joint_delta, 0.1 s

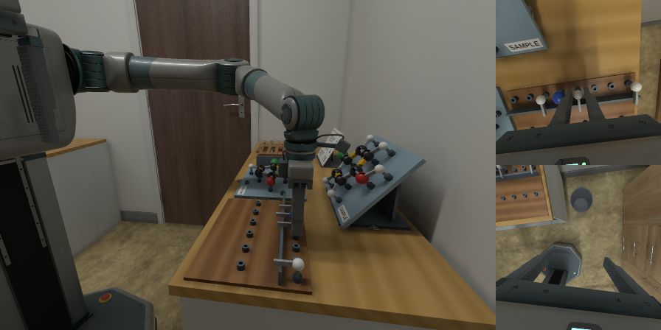R joints 122 41 -104 127 -66 83 -99, 453 -173 288, 0 0 -100, 0 -100 0, 128. L joints 88 28 -105 71 93 -75 58, 728 212 36, 0 0 -100, 26 -97 0, 29. Torso joints 658. Base. Camera 834 -285 337, -40 87 -29, 91 42 -2

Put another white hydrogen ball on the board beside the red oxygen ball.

L500501500502500500501488 B500500500
